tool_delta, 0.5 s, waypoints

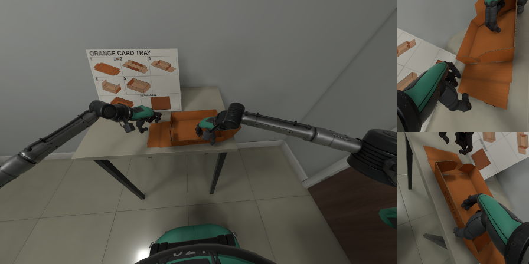R 43 472 364, 6 100 0, -67 4 74, 59, tips 15 14 124, 23 89 125, 6 88 125, -10 41 61, -21 40 55. L -210 457 421, 4 99 15, -67 13 -73, 27, tips 16 -18 106, 16 -76 108, 6 -43 75, -10 -40 66, -21 -39 59. Camera 490, 1 76 65, 100 -1 0

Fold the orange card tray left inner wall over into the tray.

R501495512505500500514t500488500i501502501m500504501r500499503l500500503 L491514528500500500499t500500500i500500500m500500500r500500499l500500500
